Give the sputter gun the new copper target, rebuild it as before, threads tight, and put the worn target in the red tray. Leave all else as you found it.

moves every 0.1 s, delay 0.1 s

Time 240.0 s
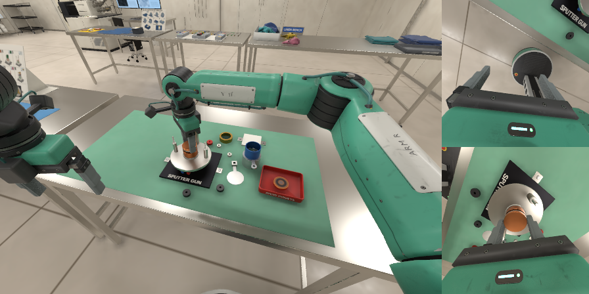C542 R475606364500600499451501587050e564549336 L425583303500600499600500502110e344553266

R501503499
R502503499
hold
R501500499
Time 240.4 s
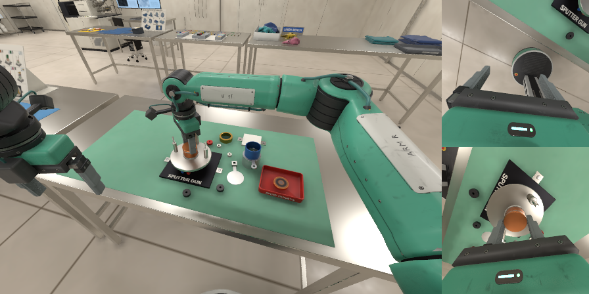C542 R475608364500600499451500587050e564550336 L425583303500600499600500502110e344553266

hold
hold
R501500499500500500512
hold
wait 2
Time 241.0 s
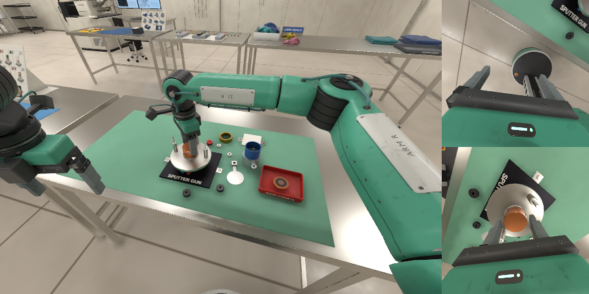C542 R475608364500600499451500587062e564550336 L425583303500600499600500502110e344553266

R501493498e498494499
R501482499
R501468499
R501456499
